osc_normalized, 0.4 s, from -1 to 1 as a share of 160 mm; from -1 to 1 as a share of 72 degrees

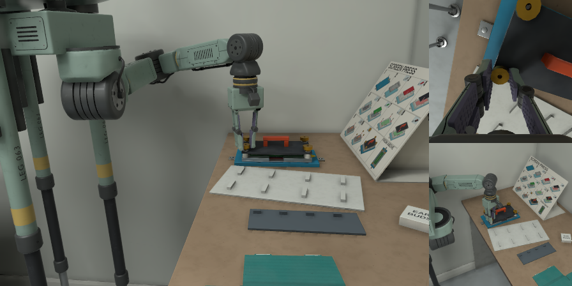R 506 239 66, 0 -1 -100, 84 54 0, 23. Base. Camera 762 -627 339, -36 89 -29, 93 36 -4

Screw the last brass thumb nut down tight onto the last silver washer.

[0.001, -0.004, -0.001, 0.000, -0.003, -0.395, 0.76, 0.000, 0.000, 0.000]
